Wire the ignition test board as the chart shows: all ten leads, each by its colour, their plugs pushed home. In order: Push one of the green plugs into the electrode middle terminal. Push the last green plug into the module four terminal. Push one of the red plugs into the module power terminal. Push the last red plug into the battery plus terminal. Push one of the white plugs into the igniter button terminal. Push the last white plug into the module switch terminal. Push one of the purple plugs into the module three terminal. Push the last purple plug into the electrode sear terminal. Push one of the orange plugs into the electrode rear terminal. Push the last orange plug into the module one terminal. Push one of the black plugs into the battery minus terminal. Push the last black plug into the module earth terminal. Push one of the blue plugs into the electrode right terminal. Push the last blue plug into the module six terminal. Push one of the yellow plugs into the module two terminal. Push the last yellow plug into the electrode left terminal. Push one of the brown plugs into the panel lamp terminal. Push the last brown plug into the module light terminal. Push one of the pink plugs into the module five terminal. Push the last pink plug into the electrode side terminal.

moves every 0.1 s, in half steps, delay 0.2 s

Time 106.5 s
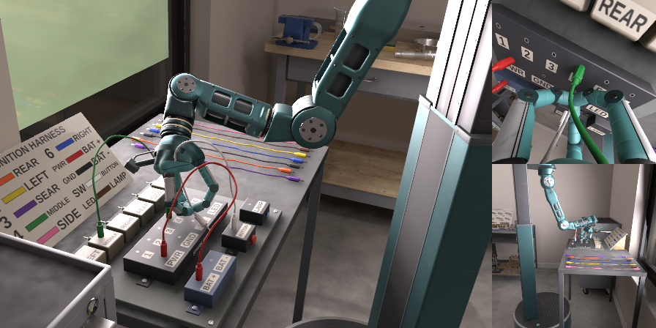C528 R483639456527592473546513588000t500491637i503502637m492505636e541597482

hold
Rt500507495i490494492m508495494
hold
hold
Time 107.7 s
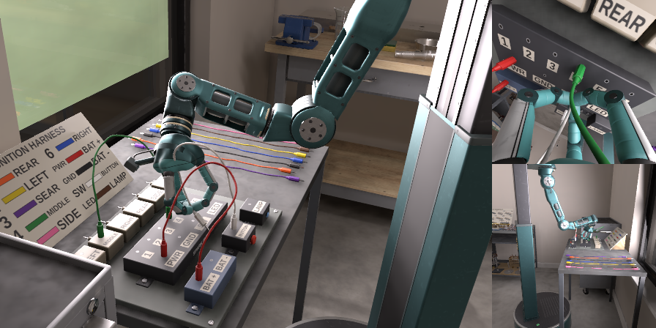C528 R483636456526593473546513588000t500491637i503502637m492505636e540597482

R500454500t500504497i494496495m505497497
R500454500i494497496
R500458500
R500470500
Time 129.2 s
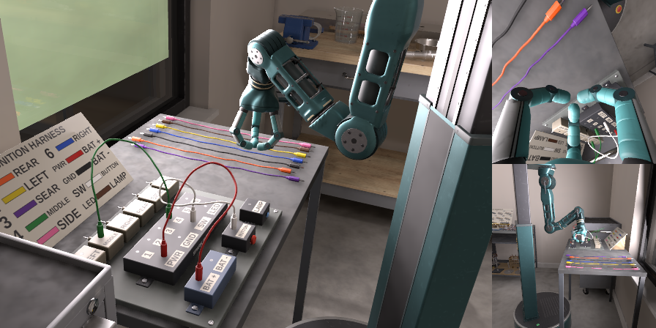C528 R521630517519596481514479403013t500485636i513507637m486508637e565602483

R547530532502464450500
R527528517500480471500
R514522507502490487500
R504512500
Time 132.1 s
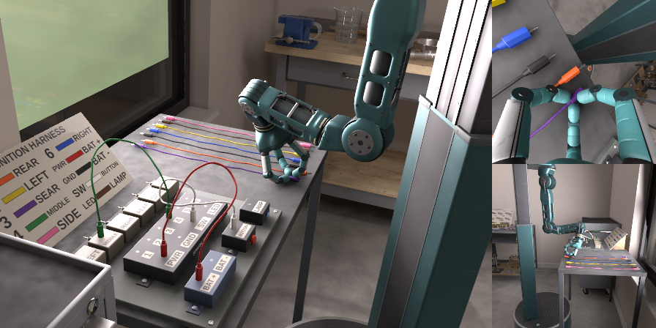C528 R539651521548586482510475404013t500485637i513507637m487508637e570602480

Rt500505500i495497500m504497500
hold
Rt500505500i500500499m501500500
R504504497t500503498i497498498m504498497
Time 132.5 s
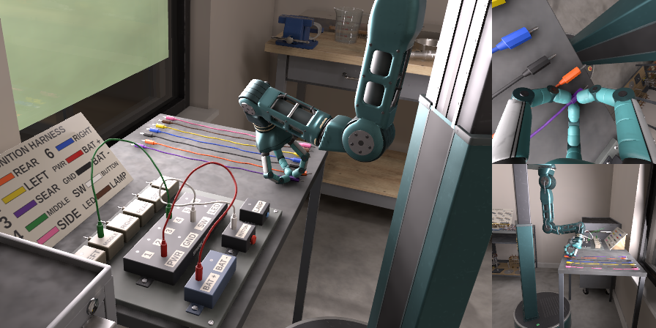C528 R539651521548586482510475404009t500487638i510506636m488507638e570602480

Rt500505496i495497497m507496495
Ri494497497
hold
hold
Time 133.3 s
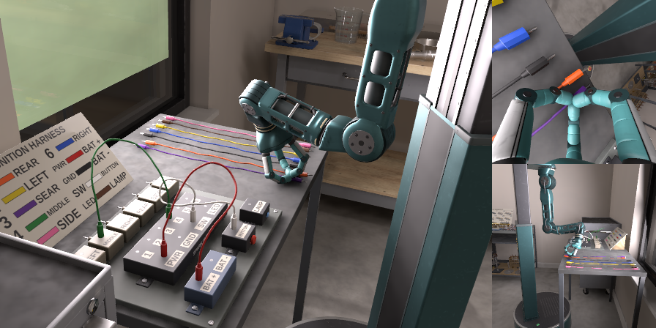C528 R539651520548586482509475404002t500490636i506503633m490505636e570602480

R500464500m507496495
R500454500
R500454500i496498498
R500462500
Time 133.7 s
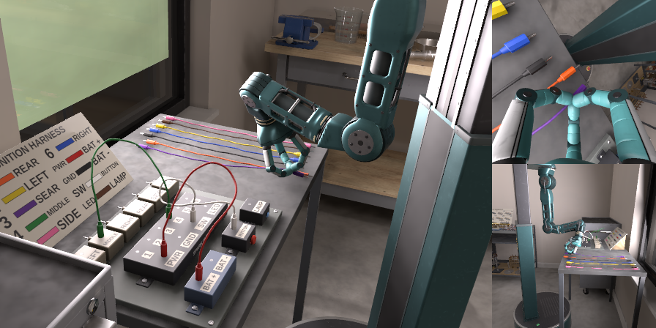C528 R539644520548586482509475404001t500490636i505503633m491505636e569602480

R500474500498502499500
hold
hold
R500500500
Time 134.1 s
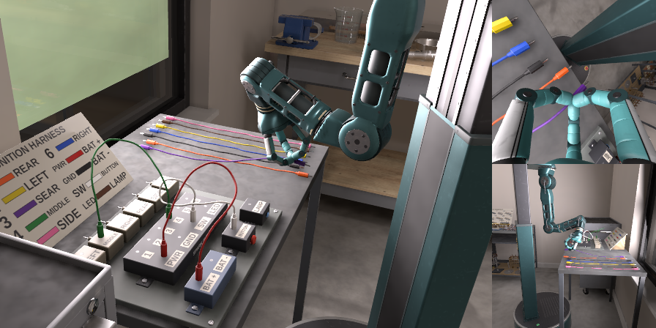C528 R539638520548586481509474404001t500490636i505503634m491505636e568602481

hold
Ri496498500m508496494
hold
Ri496498500
Ri496498500
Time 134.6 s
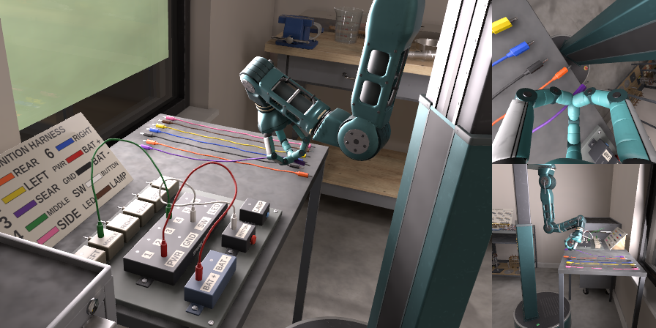C528 R539638520548586481509474404001t500490636i505503634m491505637e568602481

Ri496498500
Ri496498500
hold
hold
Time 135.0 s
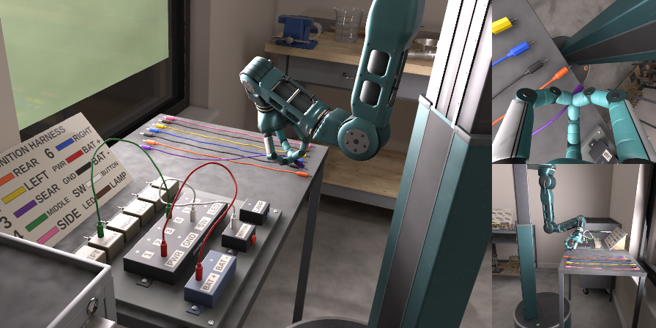C528 R539638520548586481509474404001t500490637i505503636m491505637e568602481

hold
hold
R514492494t500503498i496498497m504498497
R527482484504496502500t500506496i492496494m508495494
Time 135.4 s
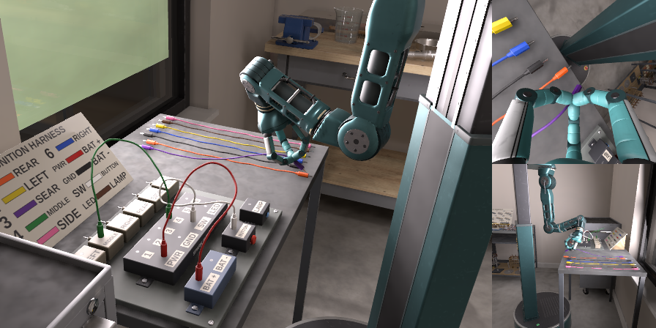C528 R539638520548586481509474404001t500490637i505503636m491505637e568602481

R529468472509488509500t500509494i489494491m511493491
R518456458517478515500
R492452452522472519500
R467456453523470522500t500510492i488493490m513493489
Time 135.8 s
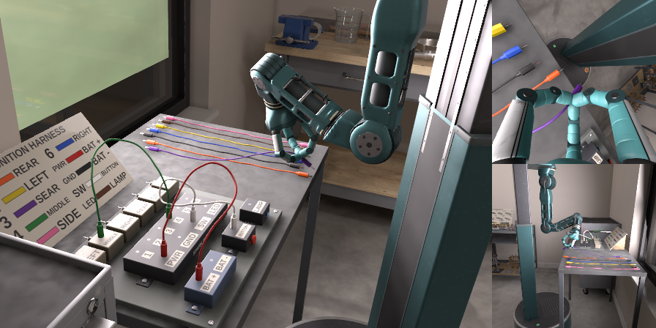C528 R544632515544589491518481403001t500490637i504503636m491505637e577601476

R448462455520470523500t500511492i487492489m514492488
R439466455517470524500t500512490i486492487m516491486
R429466450514470527500
R419466443513472528500
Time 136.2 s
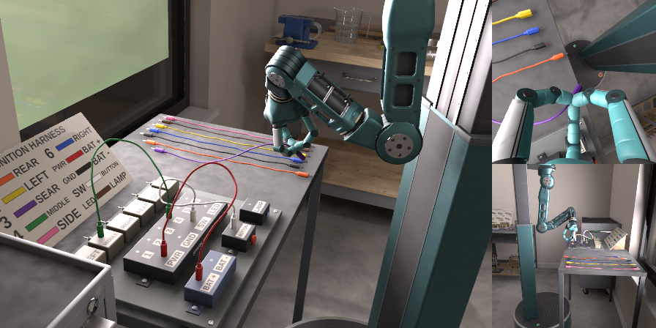C528 R533623505525596515543503410001t500490637i504502635m491505637e583601479

R407464435511478532500
R401464428508484535500
R397466424501492534500
R398470422497498534500
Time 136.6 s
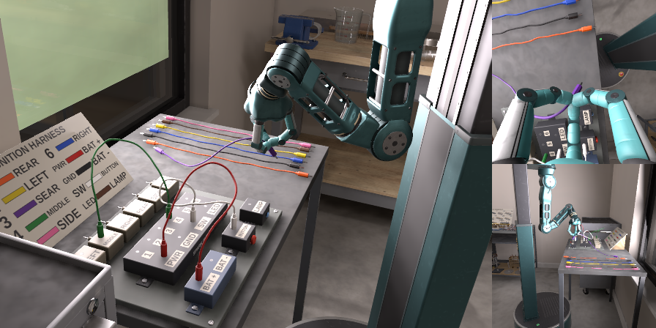C528 R513616491500597524553521418001t500490637i504502635m491505637e575602482

R401474419492502531500
R403478416488504530500
R406484410485506526500
R406490408483508525500t500511492i487493489m514492488
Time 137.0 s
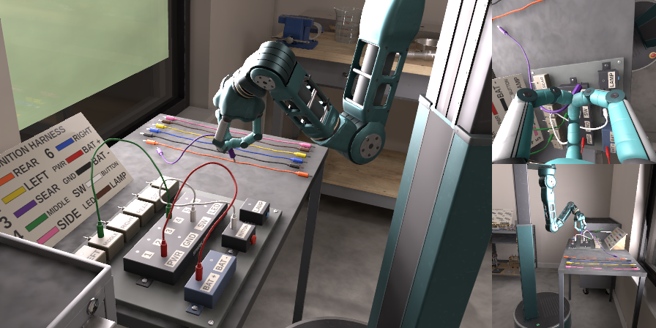C528 R494611476481596520547527416001t500490637i504502635m491505637e559601474

R410502406482512520500t500512491i486492488m516491487
R416518406481512515500i486492487
R434544420485508513500m516491486
R453568437488504512500i485492487
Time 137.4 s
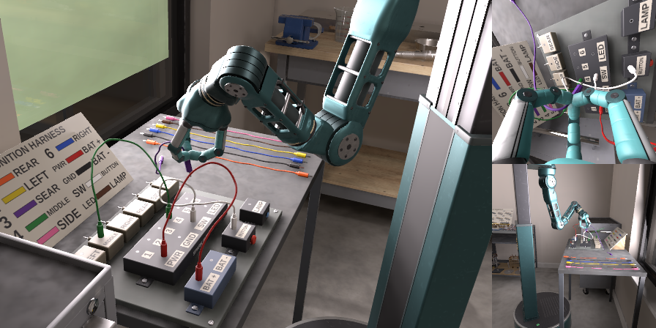C528 R475611456469594511537522410000t500490637i504502636m491505637e546597464

R475576464494500508500
R489568486497498505500
R499550497
R500532500
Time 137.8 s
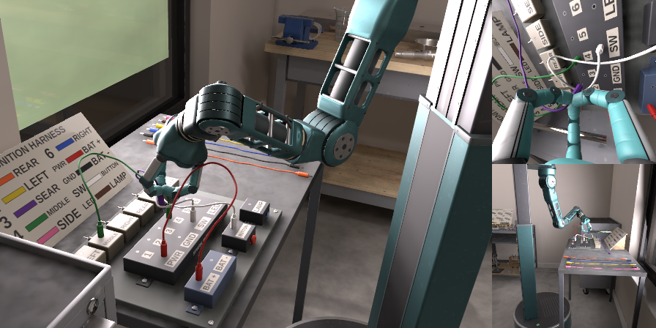C528 R469625447463593507534520408000t500490637i504502636m491505637e546597463

R500514500
hold
hold
hold
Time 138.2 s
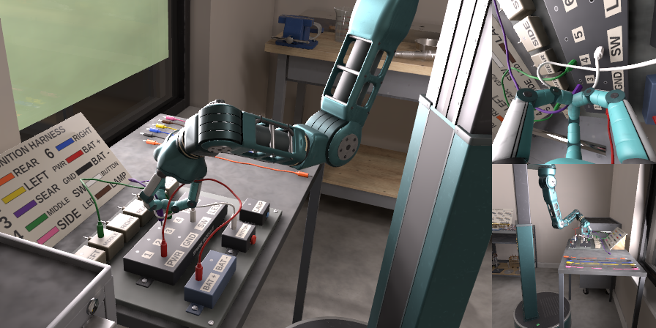C528 R469629447463593506534520408000t500490637i504502636m491505637e548597464

hold
hold
R500502500499500506500
R499502502499500511500
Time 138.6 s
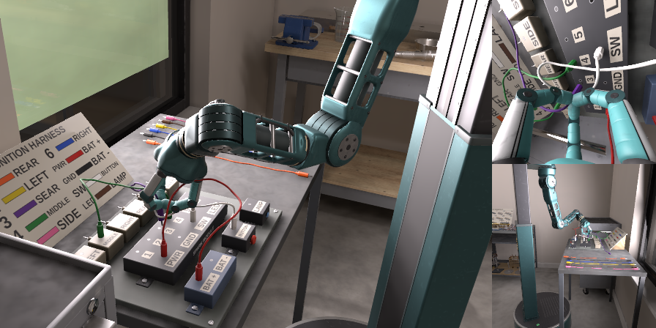C528 R469629447463593506535520408000t500490637i504502636m491505637e548597464

R501502503499500515500
R501502503499500515500
R499506502
R498508499
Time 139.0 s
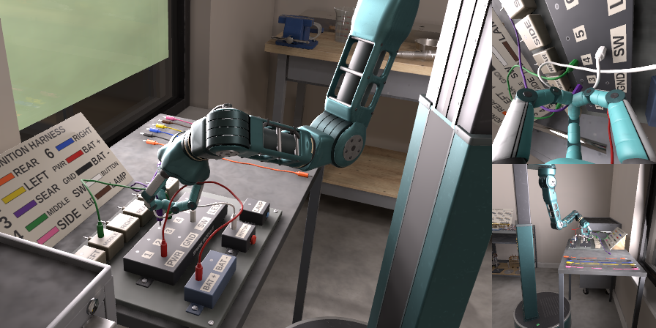C528 R469629447455589505533522408000t500490637i504502636m491505637e552599466

R496508498
R496508498
R498510499
R500510500
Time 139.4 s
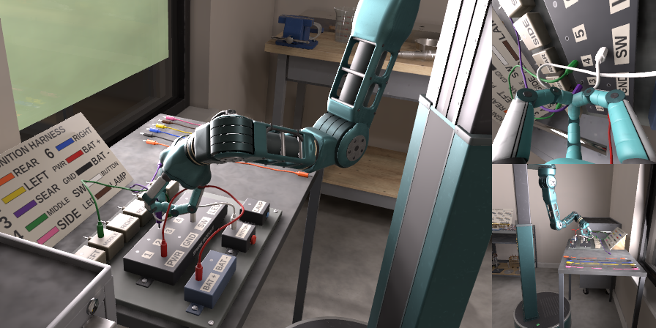C528 R468631447454588505533522408000t500490637i504502636m491505637e552599466

R502512501
R502512501
R502512501
hold
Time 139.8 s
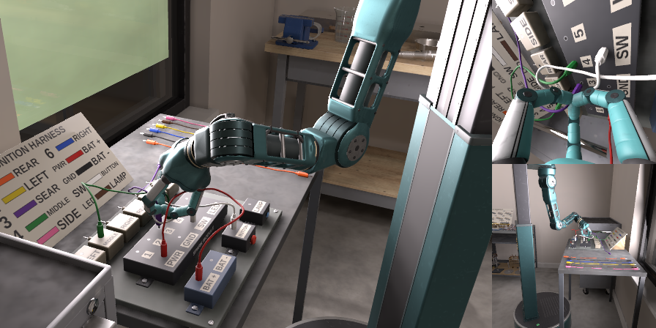C528 R468632447453588505532522408000t500490637i504502636m491505637e552599467

hold
R500514500
R500514500
R502514501
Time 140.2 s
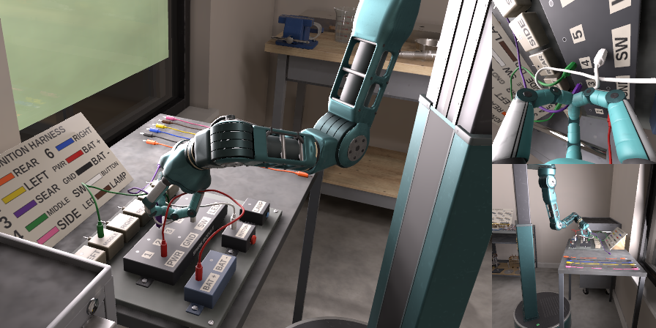C528 R468633447453588505532522408000t500490637i504502636m491505637e552599467

hold
R500512500501500498500
hold
hold
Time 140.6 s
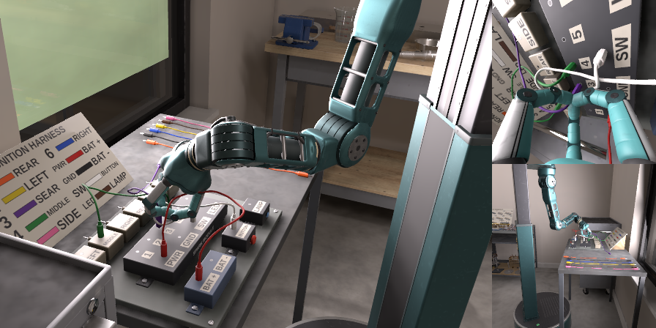C528 R468633447453588505532523408000t500490637i504502636m491505637e552599467

R502516501
R502520501
R502526501
R502532501
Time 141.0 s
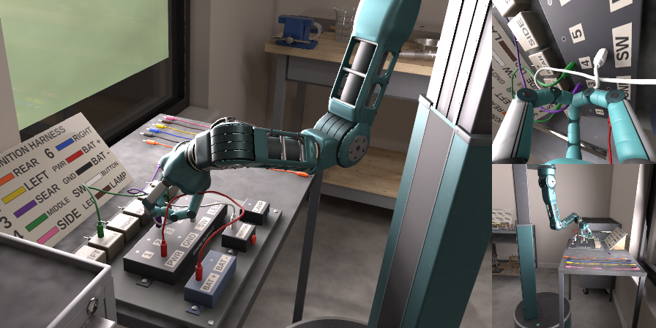C528 R468633447452588505532523408000t500490637i504502635m491505637e552599467

R502536501
R501534503
R499526502
hold
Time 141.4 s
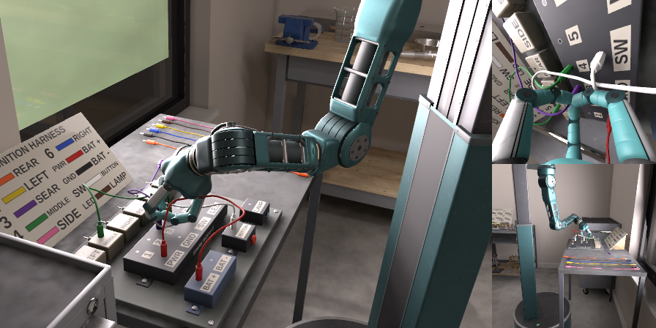C528 R468636447452587505532523408001t500489637i504502635m490506637e553599467

hold
hold
hold
hold
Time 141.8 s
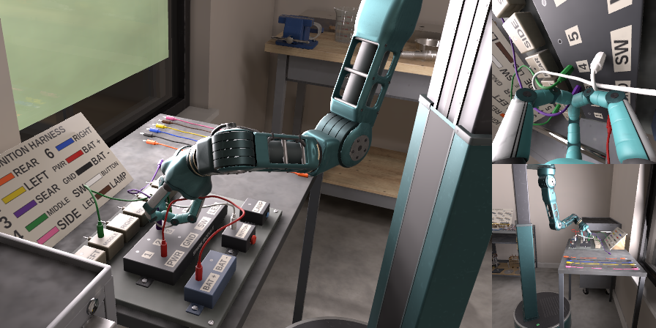C528 R468636447452587505532523408001t500489637i504502635m490506637e553599467

hold
R500512500501500498500i487492489m516491486
R503498499500500500500t500508494i493496494m511494491
R510482498t500500498i503502500m502499497
R521462499497502501500t500496499i509505501m497502499
